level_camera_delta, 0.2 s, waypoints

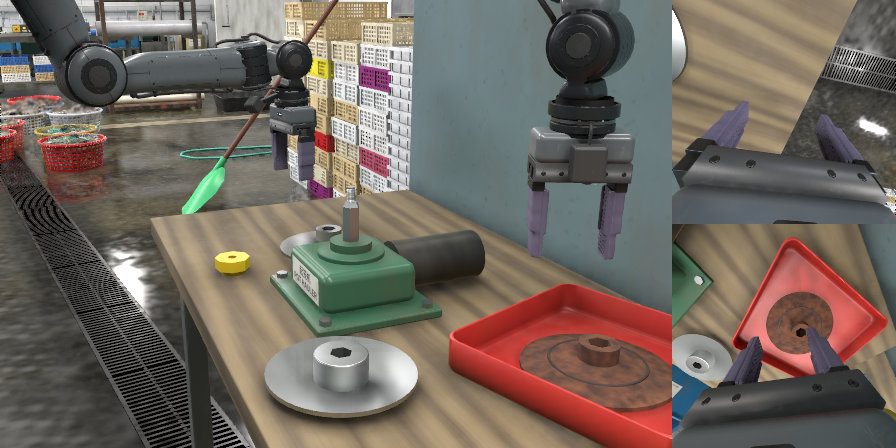R 250 244 705, 0 100 0, 100 0 -10, 63. L -85 300 1321, 0 100 0, -52 0 85, 94. Camera 380, 0 30 95, 100 0 0

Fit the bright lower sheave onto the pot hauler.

R473480539500495500500 L500500500
